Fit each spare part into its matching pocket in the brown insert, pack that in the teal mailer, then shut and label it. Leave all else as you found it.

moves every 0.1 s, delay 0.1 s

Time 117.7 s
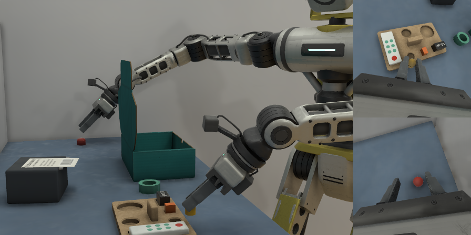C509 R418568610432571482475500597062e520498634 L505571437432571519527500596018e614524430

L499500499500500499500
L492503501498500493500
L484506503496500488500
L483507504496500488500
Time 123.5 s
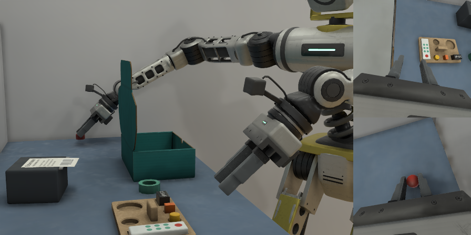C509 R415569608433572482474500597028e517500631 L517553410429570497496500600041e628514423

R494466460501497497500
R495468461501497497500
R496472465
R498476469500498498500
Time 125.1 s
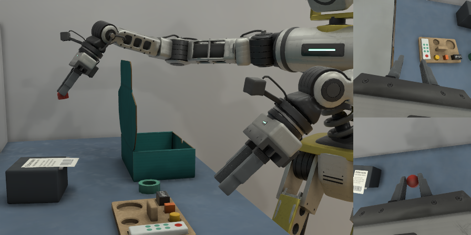C509 R418530549444580478463500593028e501502610 L517553410429570497496500600041e628514423

R509489469501499499500
R510489467501499499500
R511489464500499499500
R512491464500499499500
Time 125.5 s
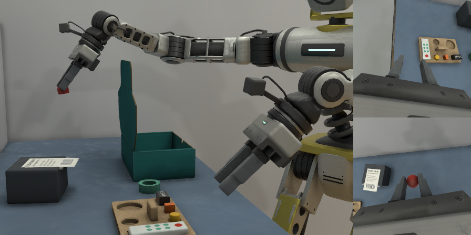C509 R423525535446581477462500592028e497500602 L517553410429570497496500600041e628514423

R512493466500499499500
R512494468500499499500
R512496469500499499500
R512497471
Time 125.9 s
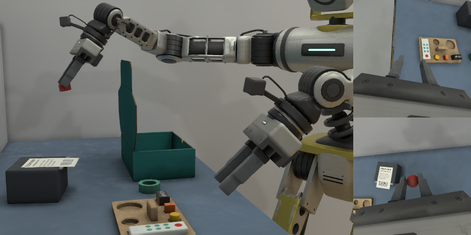C509 R427523523447582477460500592028e495499593 L517553410429570497496500600041e628514423

R507498482
R502499494
hold
hold
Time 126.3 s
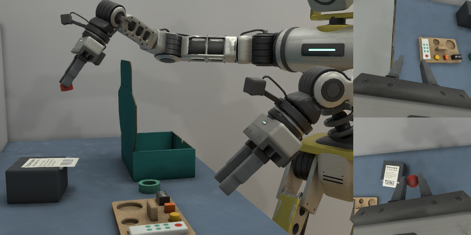C509 R429522518447582477460500592028e494499590 L517553410429570497496500600041e628514423

R507500485500499500500
R513500470
R516500463501499500500
R515501466
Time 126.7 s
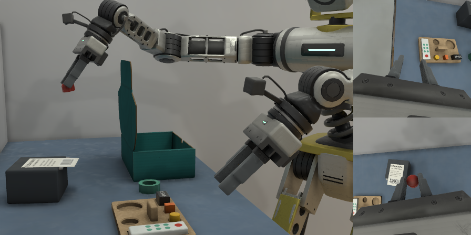C509 R434522507448582477459500591028e493498583 L517553410429570497496500600041e628514423

R514503469500499499500
R514504470
R514506470500499500500
R515507468
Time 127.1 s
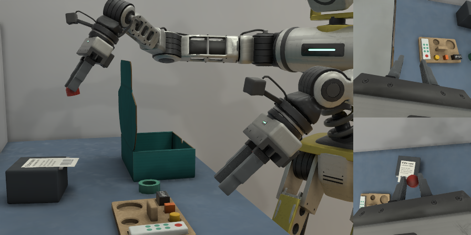C509 R439524495449582476458500591028e493498573 L517553410429570497496500600041e628514423

R517509467500499501500
R518510466
R516510468499499501500e504500477
R515510471
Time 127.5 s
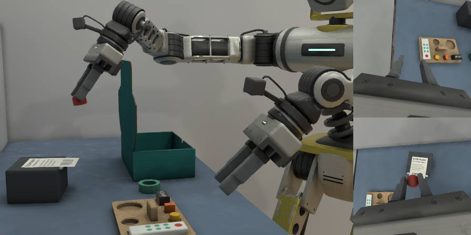C509 R447528480448582475457500590028e494499562 L517553410429570497496500600041e628514423

R515511473499499501500
R517515472
R518517470499499501500
R518518470499498502500
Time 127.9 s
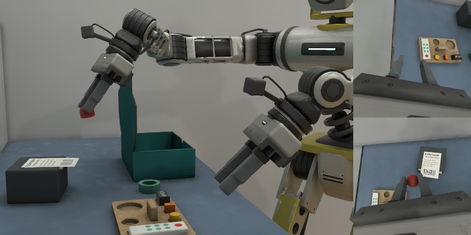C509 R453534469447581474456500590028e497501553 L517553410429570497496500600041e628514423

R518519472499498502500
R517519475499499502500
R517520476499499502500
R517521477499499502500
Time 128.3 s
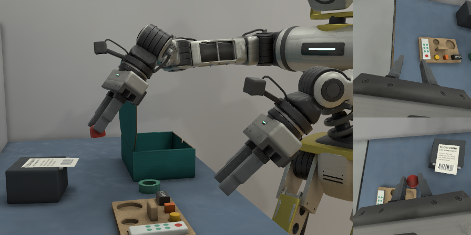C509 R460542458445579472454500589028e501505544 L517553410429570497496500600041e628514423

R519525476498499502500
R520528475498499503500
R519527477498499503500
R517526480499499503500
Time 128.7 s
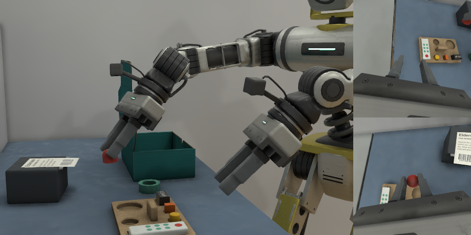C509 R468553448443576469453500588028e506511536 L517553410429570497496500600041e628514423

R519530480498499503500
R522535478498499504500
R521535479498499504500
R518529483498499504500
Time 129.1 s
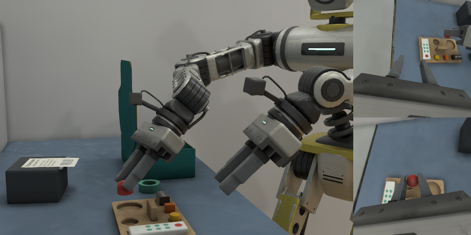C509 R477567439439572467452500588028e514518529 L517553410429570497496500600041e628514423

R510517491
R504506497
hold
hold
